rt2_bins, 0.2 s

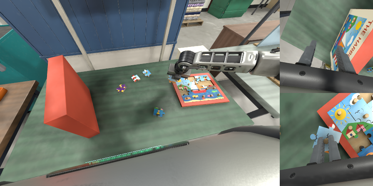R 477 -312 103, 36 -20 -91, -48 -87 0, 10. L 410 399 347, 0 0 -100, 38 -92 0, 44. Base. Head -11 56. Camera 109 -14 544, 55 -11 -83, -19 -98 0

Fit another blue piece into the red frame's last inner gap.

0 122 85 125 129 127 92 254 128 128 128 128 128 128 153 128 128 128 128 128
